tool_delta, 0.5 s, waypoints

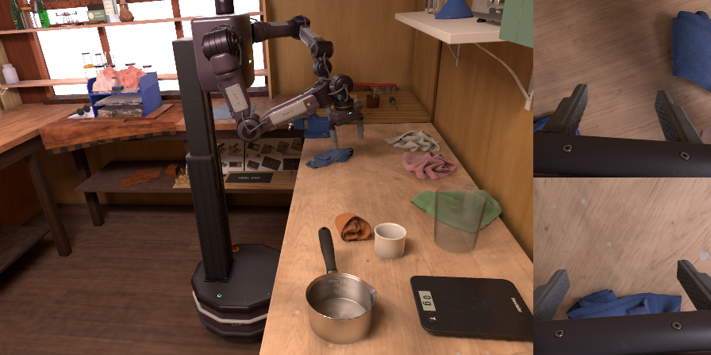R 266 505 1385, 11 99 -3, -87 9 -49, 110. L 261 493 1678, 22 96 -14, -53 0 -85, 68. Base. Camera 1514, -3 42 91, 100 7 0

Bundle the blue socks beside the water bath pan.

R355439539491490492500 L500500500 B500500500
